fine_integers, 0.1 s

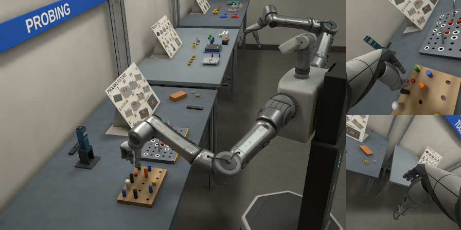R 508 -442 298, 0 0 -100, 100 0 0, 104, tips 9 -10 133, 25 112 135, 7 113 135, -11 113 131. L 530 674 92, 0 0 -100, -96 26 0, 10, tips 16 -32 134, 17 -69 135, 7 -47 80, -11 -43 71. Base. Camera -357 1548 1000, 53 -70 -48, -81 -58 -5
50848,-44209,29789,-22197,-22211,30,10370,877,-988,13310,2490,11224,13492,654,11268,13535,-1139,11308,13135,52976,67371,9169,19047,-24941,26,957,1555,-3230,13419,1661,-6940,13531,704,-4674,7986,-1069,-4346,7114,0,0,0

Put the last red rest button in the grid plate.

50836,-44243,29785,-22202,-22214,11,10370,878,-985,13311,2491,11221,13493,655,11266,13535,-1140,11305,13136,52987,67373,6200,19050,-24961,16,1485,1455,-2832,13419,1611,-7188,13531,694,-4688,7913,-1070,-4338,7069,-14,-8,0
